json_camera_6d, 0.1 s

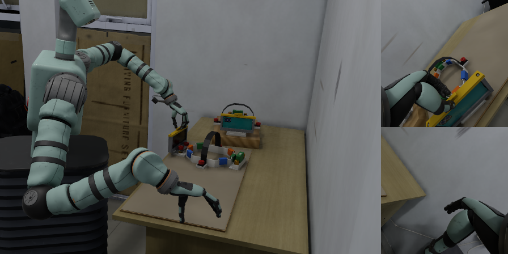R 24 231 1019, 25 92 29, 97 -23 -10, 81, tips 12 -8 103, 17 87 105, 4 88 106. L -52 -1 1807, -4 96 28, -92 -15 37, 15, tips 12 -23 105, 16 -50 106, 3 -53 106. Base. Camera 685, 6 -95 -30
{"right": {"position": [0.024, 0.231, 1.019], "rotation": [0.028, -0.304, 0.952, 0.968, -0.229, -0.102], "gripper": 0.081, "thumb": [0.012, -0.008, 0.103], "index": [0.017, 0.087, 0.105], "middle": [0.004, 0.088, 0.106]}, "left": {"position": [-0.052, -0.001, 1.807], "rotation": [-0.399, 0.244, -0.884, -0.916, -0.151, 0.371], "gripper": 0.015, "thumb": [0.012, -0.023, 0.105], "index": [0.016, -0.050, 0.106], "middle": [0.003, -0.053, 0.106]}, "base": [0.000, 0.000, 0.000]}

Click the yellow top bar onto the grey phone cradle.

{"right": {"position": [0.024, 0.231, 1.019], "rotation": [0.029, -0.304, 0.952, 0.968, -0.229, -0.102], "gripper": 0.081, "thumb": [0.012, -0.008, 0.103], "index": [0.017, 0.087, 0.105], "middle": [0.004, 0.089, 0.105]}, "left": {"position": [-0.057, -0.025, 1.806], "rotation": [-0.399, 0.245, -0.884, -0.916, -0.151, 0.371], "gripper": 0.042, "thumb": [0.013, -0.011, 0.105], "index": [0.017, -0.066, 0.106], "middle": [0.003, -0.066, 0.106]}, "base": [0.000, 0.000, 0.000]}
